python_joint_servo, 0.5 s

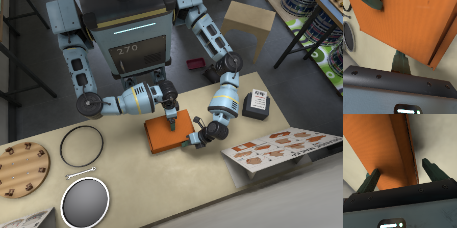R joints 83 5 -93 96 63 -90 7, 389 51 943, 20 -3 -98, -98 8 -20, 104. L joints 73 25 -79 62 110 -66 21, 526 81 903, -12 -64 -76, 0 77 -64, 0. Torso joints 514. Base. Camera 761 -58 1873, -39 12 -91, 31 95 -1
right.servo_j([1.453, 0.085, -1.624, 1.678, 1.102, -1.562, 0.123])
right.gripper.move(0.104)
left.servo_j([1.275, 0.443, -1.376, 1.085, 1.914, -1.143, 0.371])
left.gripper.move(0.000)
torso.move(0.514)
base.move(0.000, 0.000, 0.000)

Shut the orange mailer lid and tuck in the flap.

right.servo_j([1.402, 0.080, -1.576, 1.571, 1.243, -1.550, 0.004])
left.servo_j([1.275, 0.443, -1.375, 1.084, 1.915, -1.145, 0.370])
